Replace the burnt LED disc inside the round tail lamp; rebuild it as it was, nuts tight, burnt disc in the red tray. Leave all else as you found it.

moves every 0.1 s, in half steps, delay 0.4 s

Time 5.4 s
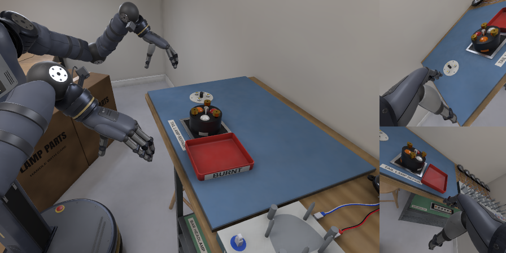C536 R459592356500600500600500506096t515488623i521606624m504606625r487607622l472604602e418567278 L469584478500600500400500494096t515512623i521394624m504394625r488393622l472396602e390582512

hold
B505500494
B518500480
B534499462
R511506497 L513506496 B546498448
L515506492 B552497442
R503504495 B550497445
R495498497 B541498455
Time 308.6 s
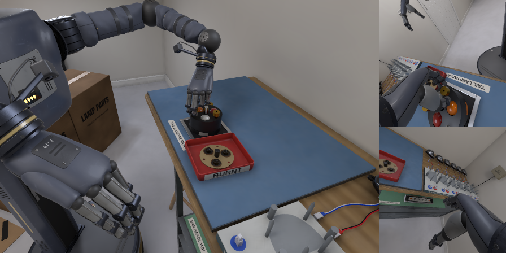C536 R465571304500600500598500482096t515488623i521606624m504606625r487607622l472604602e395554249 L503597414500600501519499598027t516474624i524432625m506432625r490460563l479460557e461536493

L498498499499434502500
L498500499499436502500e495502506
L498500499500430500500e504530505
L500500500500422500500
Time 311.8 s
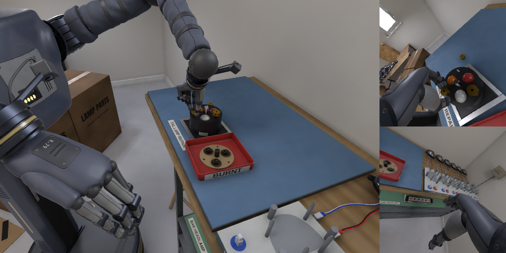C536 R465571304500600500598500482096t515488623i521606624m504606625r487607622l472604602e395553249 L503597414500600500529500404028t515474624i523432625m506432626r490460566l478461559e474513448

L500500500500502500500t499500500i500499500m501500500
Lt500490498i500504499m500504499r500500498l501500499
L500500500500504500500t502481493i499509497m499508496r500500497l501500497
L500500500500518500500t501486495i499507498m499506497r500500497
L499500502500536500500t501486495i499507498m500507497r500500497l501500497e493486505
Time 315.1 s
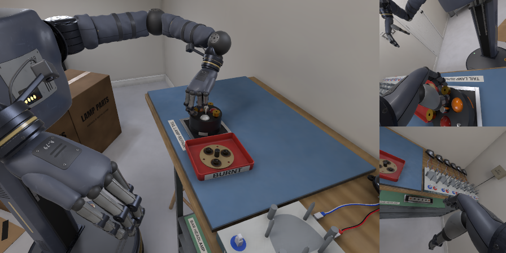C536 R465571304500600500598500482096t515488623i521606624m504606625r487607622l472604602e395553249 L504597414501600500567500574018t515469624i524434626m506439625r490459561l479460555e466543487

L498500504503580499500t498497499i500504499l501500500e516470447
L499500502503552499500m501499500r500501501l501501501e507466465
L500500504t499497499r500501502l501501502
Lt500498500r500501503l500501502
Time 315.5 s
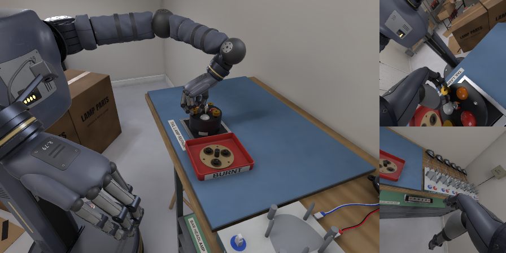C536 R465572304500600500598500482096t515488623i521606624m504606625r487607622l472604602e395554249 L503597413500600499600500503016t516470625i524435626m506441624r490458559l478459554e475541469

Lt501498500i499503500m500498501l500500502
hold
Lt500499499i500501499m500499500
L501500503500498500500t500501500i500500499m500500499r500500499l500500499
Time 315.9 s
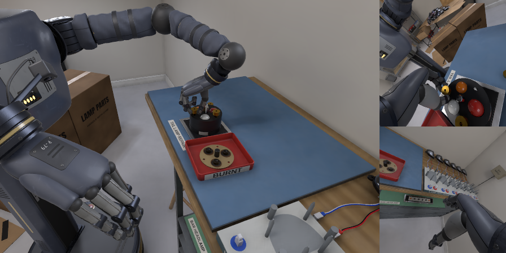C536 R465571304500600500598500482096t515488623i521606624m504606625r487607622l472604602e395554249 L503597413500600500596500473016t515469624i524435626m506442624r490459561l479460555e477536461

Lt500502500i500498500m500498500
Lt500503500i500497500m500497500
Lt500504500i500496500m501495500
Lt500505500m501492501r500500501l501500501
Li500499500m501491501r500500502l500500502
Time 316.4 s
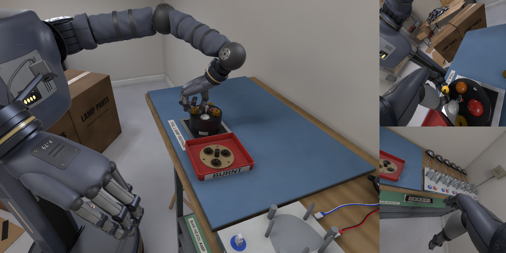C536 R465571304500600500598500482096t515488623i521606624m504606625r487607622l472604602e395554249 L503597413500600500596500473017t514470624i524434626m506441624r490459562l478460556e477536461

Lm500495501r500501503
Lr500500502l500500502
Lt501500500r500500502
hold
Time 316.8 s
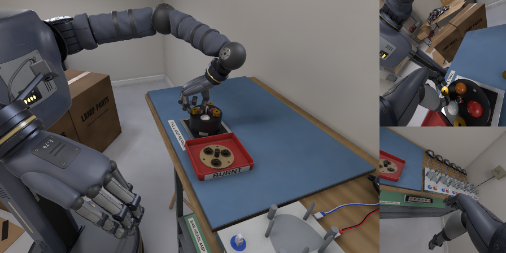C536 R465571304500600500598500482096t515488623i521606624m504606625r487607622l472604602e395554249 L503597414500600500596500474026t514474625i524430626m507435624r490459562l478460556e477536461

L500502500r500500501l500500501
hold
hold
L500484500l501501501
L501468503500494500500e496474503
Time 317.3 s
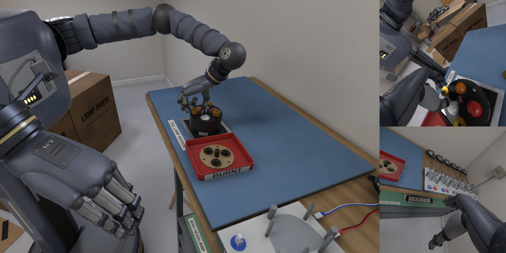C536 R465571304500600500598500482096t515488623i521606624m504606625r487607622l472604602e395554249 L503597414500600500596500474031t515476624i524430626m507430625r490459565l478460558e477536461

L509462518500464500500e488466523
L516468538500430500500e480478551
L522482552500408500500e474496572
L526494559500396500500e462512591
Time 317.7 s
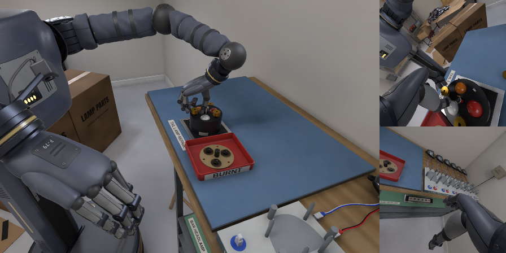C536 R465571304500600500598500482096t515488623i521606624m504606625r487607622l472604602e395554249 L503596414500600500596500474031t515476624i524430626m507430625r490459566l478461559e477536461

L526498559500392500500e455516594
L526498559500392500500e444508595
L524498558498392499500e436502593
L524500558498392499500e429504589
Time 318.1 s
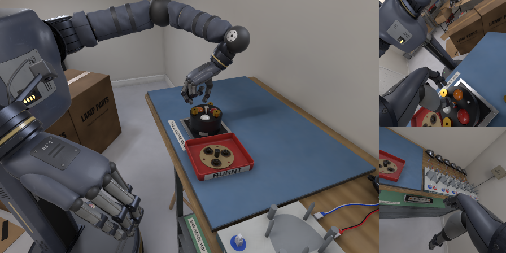C536 R465571304500600500598500482096t515488623i521606624m504606625r487607622l472604602e395554249 L506590420500600500598500518031t515476624i524430626m507430625r490460566l479461560e473532471

L524504558500392500500e427504579
L526508559500392500500e425504571
L526526559500392500500e427508561
L524544553500396500500e437510548
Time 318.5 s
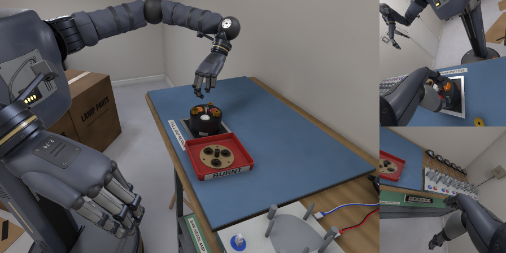C536 R465571304500600500598500482096t515488623i521606624m504606625r487607622l472604602e395554249 L512589433500600501555499583031t515476624i524430626m507430625r490460566l479461560e462534491

L517566541498422499500e460512529
L512576524499450497500e485516512
L507560513501476498500
L503532504502492501500
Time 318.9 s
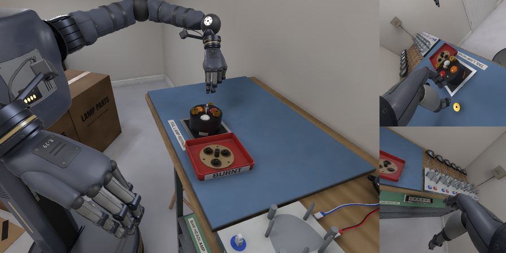C536 R465571304500600500598500482096t515488623i521606624m504606625r487607622l472604602e395554249 L518592446500600501478499597031t515476624i524430626m507430625r490460566l479461560e447535506

L500512500
L498506499
hold
hold
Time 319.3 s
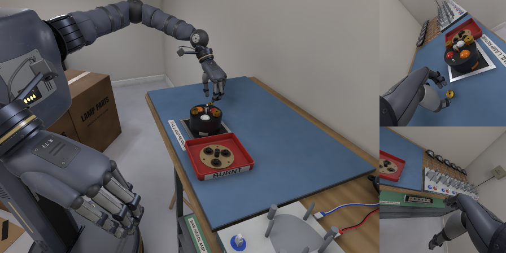C536 R465571304500600500598500482096t515488623i521606624m504606625r487607622l472604602e395554249 L521606452500600500440500580031t515476624i524430626m507430625r490460566l479461560e441538510

hold
hold
hold
L500498500
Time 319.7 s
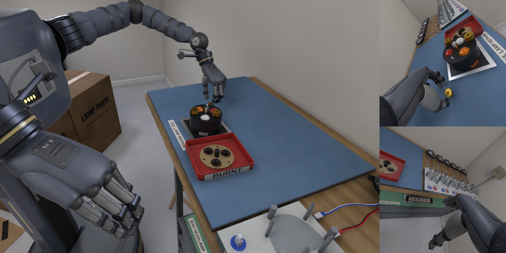C536 R465571304500600500598500482096t515488623i521606624m504606625r487607622l472604602e395554249 L521608452500600500439499580031t515476624i524430626m507430625r490460566l479461560e442538510

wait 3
L499512502
L499524502
L500528500
L500522500
L500514500
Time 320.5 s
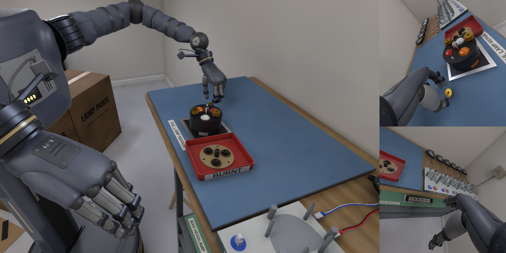C536 R465571304500600500598500482096t515488623i521606624m504606625r487607622l472604602e395554249 L521607452500600500439499580031t515476624i524430626m507430625r490460566l479461560e442538510

L498510499
hold
hold
hold
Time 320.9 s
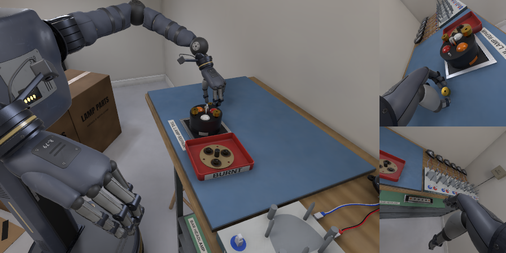C536 R465571304500600500598500482096t515488623i521606624m504606625r487607622l472604602e395554249 L521613452499600500440499580031t515476624i524430626m507430625r490460566l479461560e443539509

Lt500495500i500506500m500505500
L498498499498498499500
Lt500495500i500506500m500505500
L498500499t500495500i500506500m500505500
Li500507500m500505500
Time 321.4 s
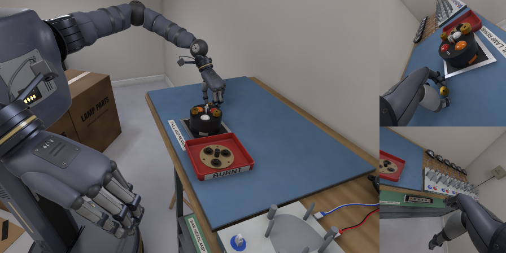C536 R465571304500600500598500482096t515488623i521606624m504606625r487607622l472604602e395554249 L520614452500600501440499580031t515476624i524430626m507430625r490460566l479461560e443540509

Lt500497499i499503499m500501499
Lt501490497i499504498m499503498r500500499l500499498
Lt502483495i498506497m499506497r500500497l500500497
L499502502t502482494i499508497m500508497l501500497
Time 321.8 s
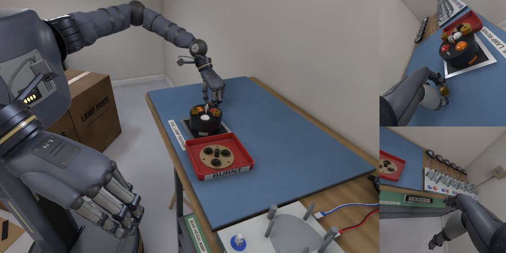C536 R465571304500600500598500482096t515488623i521606624m504606625r487607622l472604602e395554249 L520614452500600500439500579019t515471625i524437626m507436626r490460566l479461560e442540509

Li499509497r500500497l501500497
Lm500508497r500500497
Li498509497l500500498
Lr499500497l500500498
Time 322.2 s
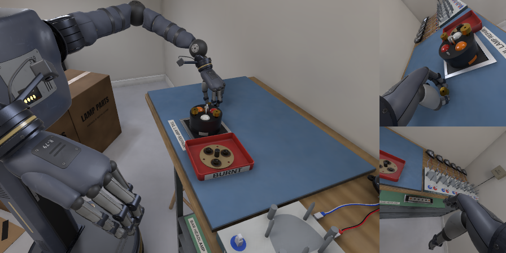C536 R465571304500600500598500482096t515488623i521606624m504606625r487607622l472604602e395554249 L520614452500600500439500579017t515470624i524439626m506437625r490460564l479461558e442540509

hold
L500496500r500499497l500499498
L500490500
L501466498500496500500
L499434497500490500500r499499499l500499499
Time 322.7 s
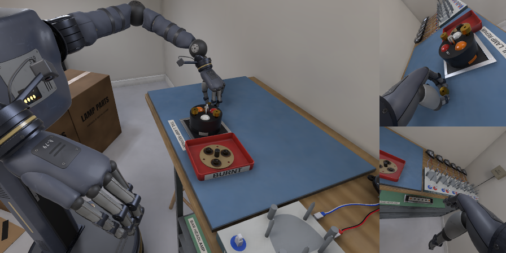C536 R465571304500600500598500482096t515488623i521606624m504606625r487607622l472604602e395554249 L520614452500600500439500579016t515469624i524439625m507437625r490460560l479461554e442540510

L497420492500474500500e479474509
L496428487502454501500
L494438481502440501500m499509497r500499499l500499499e489482503
L495450479500432500500e497498501
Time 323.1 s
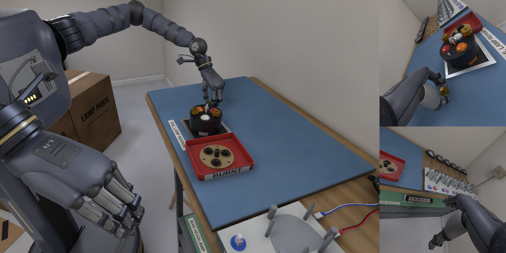C536 R465571304500600500598500482096t515488623i521606624m504606625r487607622l472604602e395554249 L520611452500600500438500578016t515469624i524439625m507437625r490459557l479460552e442539510

L496464478500426500500e512510495
L498476478500422500500e529504483
L497482476500416500500
L497486471500408500500
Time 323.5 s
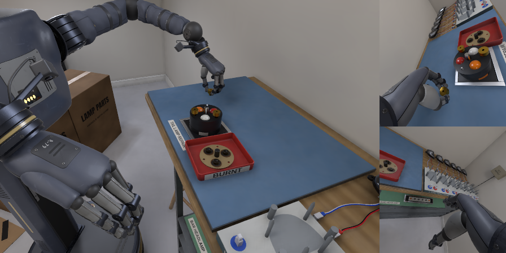C536 R465571304500600500598500482096t515488623i521606624m504606625r487607622l472604602e395554249 L519596449500600501418499557016t515469624i524439625m506437625r490458557l478459551e438534512

L494492468500400500500
L494496468500394500500e588466413
L494498468499390502500e586466400
L494502468501388503500e580478395
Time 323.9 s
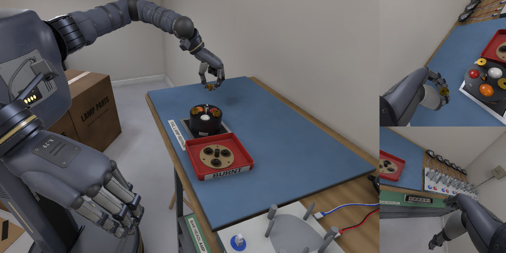C536 R465571304500600500598500482096t515488623i521606624m504606625r487607622l472604602e395554249 L518589445500600500400500503016t515469624i524439625m506437625r490458556l478458551e443534508

L493504467501390503500e567468388
L493502467501390503500e550452386
L493500469501394503500e537458395
L492506471502404501500e527478413
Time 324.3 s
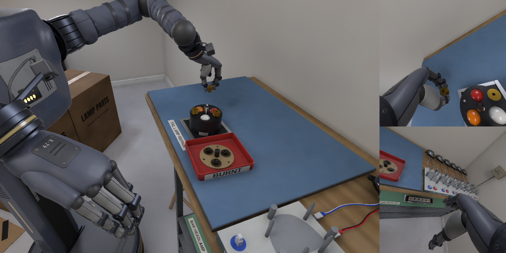C536 R465571304500600500598500482096t515488623i521606624m504606625r487607622l472604602e395554249 L517588438500600499426500433016t515469624i524439625m506437625r490458556l478458551e460528492

L495512479500428500500e517486437
L497516492500462500500
L500512500500488500500
L500508500500498500500t500484495r500499500
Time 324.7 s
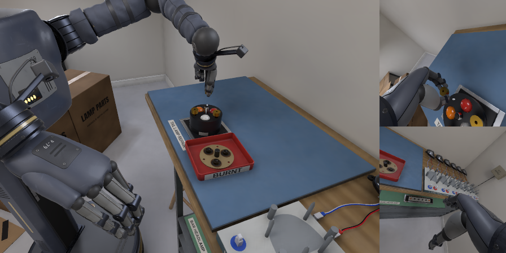C536 R465571304500600500598500482096t515488623i521606624m504606625r487607622l472604602e395554249 L516589431500600500497500400016t515469624i524439625m506437625r490458556l478458551e471521469

hold
hold
hold
hold
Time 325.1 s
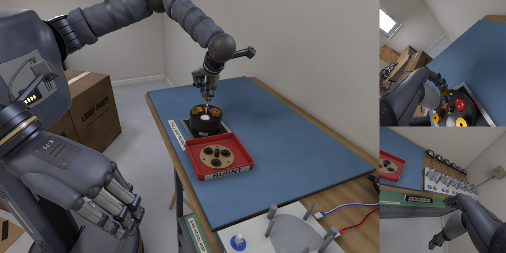C536 R465571304500600500598500482096t515488623i521606624m504606625r487607622l472604602e395554249 L515591428500600500531500405016t515469624i524439625m506437625r490458556l478458551e474520461

hold
hold
hold
L498498499
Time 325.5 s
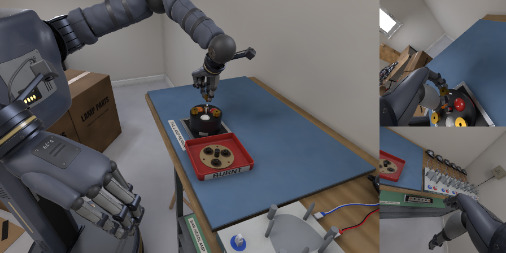C536 R465571304500600500598500482096t515488623i521606624m504606625r487607622l472604602e395554249 L515592428500600500531500405016t514469624i524439625m506437625r490457556l478458551e474520460

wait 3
L501504503500498500500
L500510504
L498514504
L497514501
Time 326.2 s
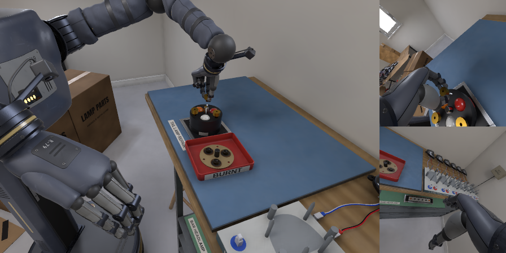C536 R465571304500600500598500482096t515488623i521606624m504606625r487607622l472604602e395554249 L515592428500600500531500405016t514469624i524439625m506437625r490457556l478458551e474520461

L500512500
L500508500
L500506500
hold
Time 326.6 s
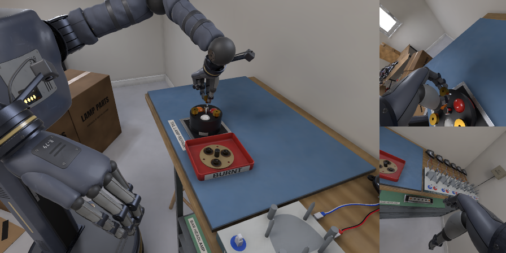C536 R465571304500600500598500482096t515488623i521606624m504606625r487607622l472604602e395554249 L515594429500600500532500405016t514469624i524439625m506437625r490457556l478458551e474521461

L499504502
hold
Lt502484495m500509495
hold
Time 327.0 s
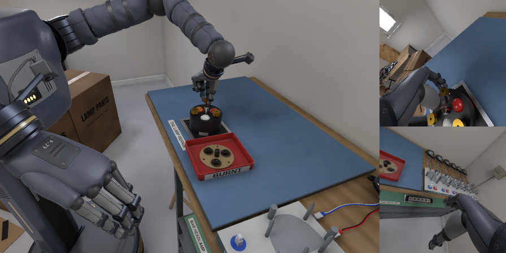C536 R465571304500600500598500482096t515488623i521606624m504606625r487607622l472604602e395554249 L515596429500600500532500405016t514469624i524439625m506437625r490457556l478458551e474522461

hold
L500502500
L500504500
L498504499
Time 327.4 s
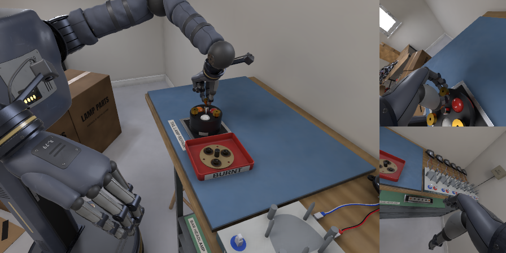C536 R465571304500600500598500482096t515488623i521606624m504606625r487607622l472604602e395554249 L515596429500600500532500405016t515470624i524439625m506438625r490457556l478458551e475522461

L497502501500502500500
L497500501500508500500
L497500501500518500500
L497500501500534500500m500507498
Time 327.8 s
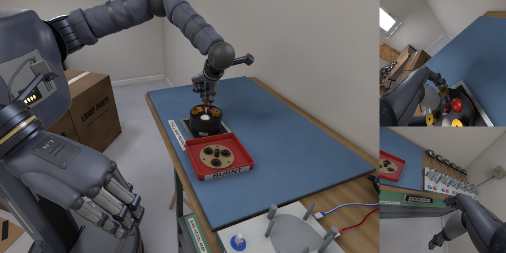C536 R465571304500600500598500482096t515488623i521606624m504606625r487607622l472604602e395554249 L515597429500600500532500405016t515470624i524440625m506438624r490457556l478458551e475522461

L499500502499552502500e488482519
L499500502499578502500
L497500501500600500500
L497502501498610499500
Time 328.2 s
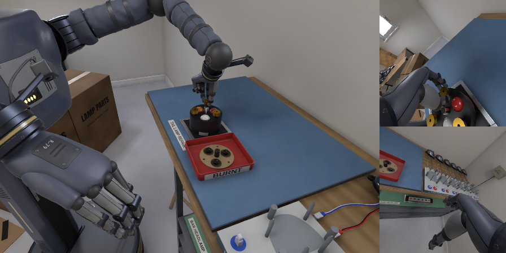C536 R465571304500600500598500482096t515488623i521606624m504606625r487607622l472604602e395554249 L515597429500600500523500403016t516470624i524439625m506438624r490457556l478458551e474522461

L497502501498612499500e462508586
L497502501500614500500e455528599
L498500499500614500500
L497500501498612499500t499483495
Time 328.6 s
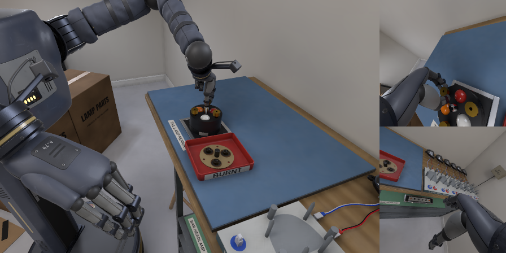C536 R465571304500600500598500482096t515488623i521606624m504606625r487607622l472604602e395554249 L515597429500600500463500407016t516470624i524439625m506438625r490457556l478458551e471518468

L497500501498612499500
L497500501498602499500
L497500501498592499500e453516548
L498502499498584499500
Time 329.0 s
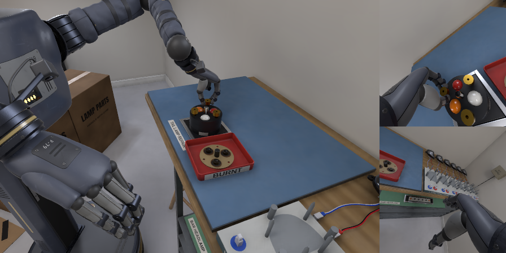C536 R465571304500600500598500482096t515488623i521606624m504606625r487607622l472604602e395554249 L515597428499600500407499465016t516470624i524439625m506438625r490457556l478458551e462522487

L500500500498578499500
L500500500498572499500
L502500501498568499500e501534507
L502500501500570500500e506546505
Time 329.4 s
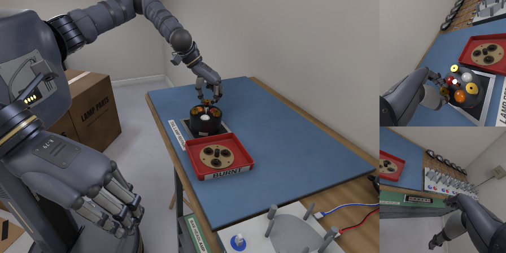C536 R465571304500600500598500482096t515488623i521606624m504606625r487607622l472604602e395554249 L515597428499600501406499535016t515469624i524439625m506437625r490457556l478458551e450527502

L502500501498574499500e516546495
L502500501498578499500e526546484
L502500501501588498500
L502500501501600498500
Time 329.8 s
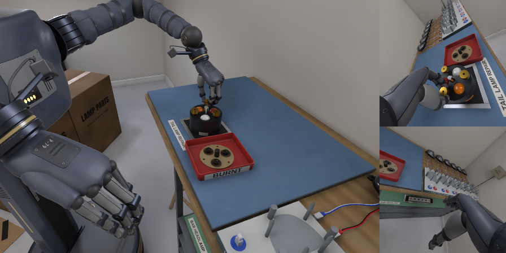C536 R465571304500600500598500482096t515488623i521606624m504606625r487607622l472604602e395554249 L515597428499600501437499578016t515469624i524439625m506438625r490457556l478458551e448531505

L503500499500608500500
L503500499500612500500
L503502499500614500500
L501502498503614499500e564494403
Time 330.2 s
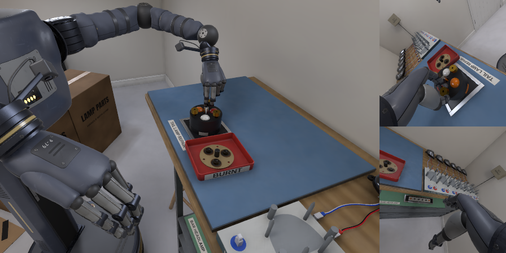C536 R465571304500600500598500482096t515488623i521606624m504606625r487607622l472604602e395554249 L515597429500600501493499600016t515469624i524439625m506438625r490457556l478458551e453541501

L501500498503614499500
L501500498503612499500e542484411
L501502498503612499500
L501500498504610497500e523468433
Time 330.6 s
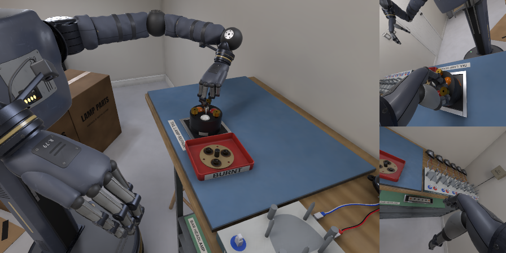C536 R465571304500600500598500482096t515488623i521606624m504606625r487607622l472604602e395554249 L515597429500600499568501573016t517469624i524439625m506438625r490457556l478458551e466545486

L501500498504588497500t497483495
L501500498503562499500e506472471
L501500498503534499500
hold
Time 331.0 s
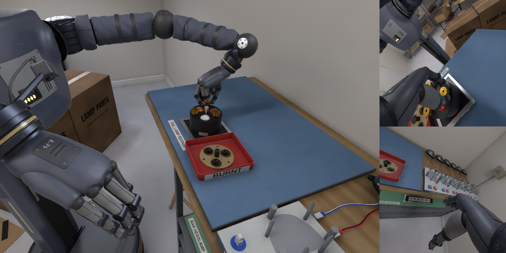C536 R465571304500600500598500482096t515488623i521606624m504606625r487607622l472604602e395554249 L515597428500600498600500500016t516470624i524439625m506438625r490457556l478458551e475542469

hold
Lt499487496i499506498m500506497
L501502498503496499500t500496499i500502499m500502499
L501502498503484499500t500501500i500499500m500499500
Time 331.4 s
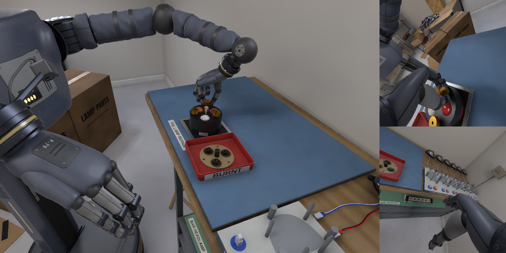C536 R465571304500600500598500482096t515488623i521606624m504606625r487607622l472604602e395554249 L515597428499600499593500462016t515469624i524439625m506438625r490457556l478458551e477537462

L502500501503466499500t500502500i500498500m500498500
L502500501501436498500t500503500i499497500m500497500
L502500501501408498500t500504500i500496500m500496500e488506541
L501500503501394498500
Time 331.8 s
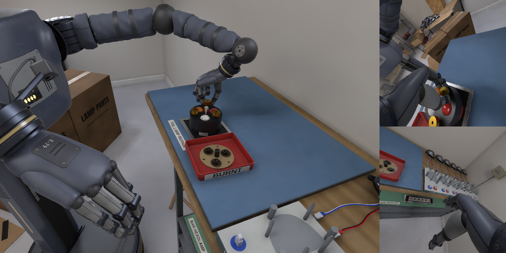C536 R465571304500600500598500482096t515488623i521606624m504606625r487607622l472604602e395554249 L515597428499600499593500464018t516470624i524438625m507437625r490457556l478458551e477537462

L501498503502392501500i500498500m500499500e469502572
L498498504500394500500r500502503l501502502
L499498502500394500500r500501503l500501503e449492589
L499498502500392500500r500502506l501502506
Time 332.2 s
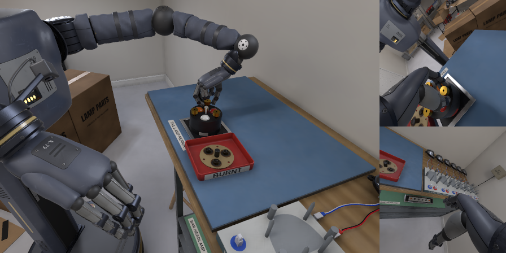C536 R465571304500600500598500482096t515488623i521606624m504606625r487607622l472604602e395554249 L515597428500600500599500516026t515474625i524434625m507433625r490457556l478458551e476539467

L499498502500392500500t500499500r500500504l500501504
L503500499499392497500m499499501r500500503l500500502e435492577
L506504497501394498500m499498501r500500502l500500502
L502504496500406500500m498499501e446474547
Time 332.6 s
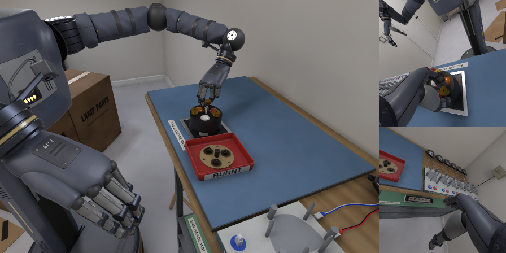C536 R465571304500600500598500482096t515488623i521606624m504606625r487607622l472604602e395554249 L515597428499600501558500582028t515475625i524433625m507432625r490458559l478459553e468539483

L496498498498418499500m499500500r500501503
L496496500501424498500r500500502l501500501e470466518
L497498501500430500500r500500502
L500500500500434500500r500500501l500500501e486488509
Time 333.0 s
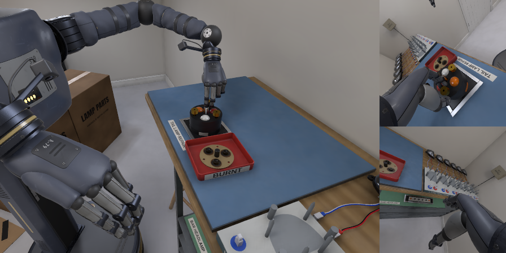C536 R465571304500600500598500482096t515488623i521606624m504606625r487607622l472604602e395554249 L516597428499600501484499599027t515474625i524433625m507432626r490459563l478460558e455537499

L501502498500434500500e494510508
L501502498500428500500e503522504
L500500500500422500500e513528496
L502498501500418500500
